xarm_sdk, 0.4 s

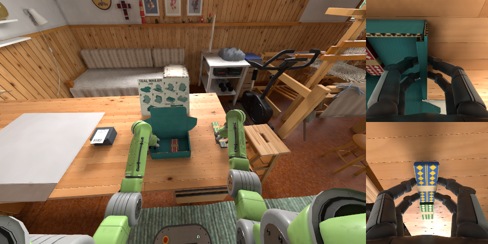R 590 -305 901, 17 -1 -98, 2 100 0, 37, tips 18 -27 145, 18 27 145, -18 23 145, -18 -24 145. L 583 162 893, 29 -1 -96, 3 100 0, 3, tips 19 5 144, 18 -14 142, -18 -13 143, -18 6 143. Base. Head -4 45. Camera 112 -7 1570, 71 -5 -71, -7 -100 0
right.set_servo_cartesian([590.2, -305.4, 900.7, -179.8, 10.1, 178.9])
right.set_gripper_position(251)
right.move_thumb(18.4, -26.7, 145.4)
right.move_index(18.4, 26.6, 145.3)
right.move_middle(-18.4, 22.9, 144.6)
right.move_ring(-18.4, -23.5, 144.8)
left.set_servo_cartesian([583.2, 161.8, 892.5, -179.9, 16.9, 178.6])
left.set_gripper_position(20)
left.move_thumb(18.7, 4.9, 143.7)
left.move_index(18.4, -14.0, 142.4)
left.move_middle(-18.4, -13.2, 143.1)
left.move_ring(-18.4, 5.7, 143.4)
base.move(0.0, 0.0, 0.0)
head.move(-3.9, 45.0)

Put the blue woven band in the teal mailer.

right.set_servo_cartesian([590.9, -305.9, 909.2, -179.8, 9.8, 178.9])
right.set_gripper_position(152)
right.move_thumb(18.4, 0.1, 134.8)
right.move_index(18.4, -10.3, 128.7)
right.move_middle(-18.4, -7.4, 130.6)
right.move_ring(-18.4, 8.2, 130.7)
left.set_servo_cartesian([582.0, 161.9, 883.2, -180.0, 16.4, 178.6])
left.set_gripper_position(0)
left.move_thumb(18.4, -14.0, 131.9)
left.move_index(18.4, 11.0, 129.4)
left.move_middle(-18.4, 16.0, 127.9)
left.move_ring(-18.4, -24.2, 124.5)
base.move(-0.2, 0.1, 0.0)
